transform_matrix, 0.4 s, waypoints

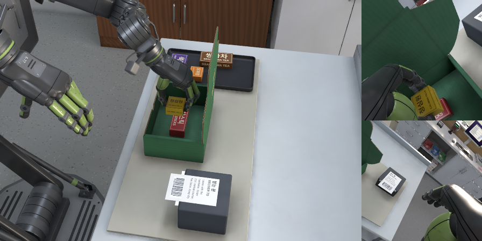R 370 -365 363, 0 0 -100, 100 0 0, 96, tips 15 -12 123, 21 106 124, 4 106 125, -13 107 122, -28 104 102. L 528 -28 122, 0 1 -100, -100 1 0, 41, tips 15 -18 124, 24 -74 126, 7 -74 125, -10 -42 56, -22 -42 51. Base. Camera 676 -918 925, -11 71 -69, 99 16 1
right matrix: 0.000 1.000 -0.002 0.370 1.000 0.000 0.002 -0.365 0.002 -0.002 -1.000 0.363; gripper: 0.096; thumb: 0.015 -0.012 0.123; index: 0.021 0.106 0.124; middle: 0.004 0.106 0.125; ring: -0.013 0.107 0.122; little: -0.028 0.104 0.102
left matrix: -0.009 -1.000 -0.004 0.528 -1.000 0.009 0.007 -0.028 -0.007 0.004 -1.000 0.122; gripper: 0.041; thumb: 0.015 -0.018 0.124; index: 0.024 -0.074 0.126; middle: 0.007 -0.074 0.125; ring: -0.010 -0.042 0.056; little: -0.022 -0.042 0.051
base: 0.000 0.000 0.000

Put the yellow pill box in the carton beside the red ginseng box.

right matrix: 0.000 1.000 -0.001 0.370 1.000 0.000 0.001 -0.364 0.001 -0.001 -1.000 0.363
left matrix: 0.000 -1.000 -0.004 0.533 -1.000 0.000 0.000 -0.074 0.000 0.004 -1.000 0.122; gripper: 0.027; thumb: 0.016 -0.028 0.123; index: 0.023 -0.069 0.125; middle: 0.007 -0.070 0.125; ring: -0.011 -0.042 0.056; little: -0.021 -0.041 0.051
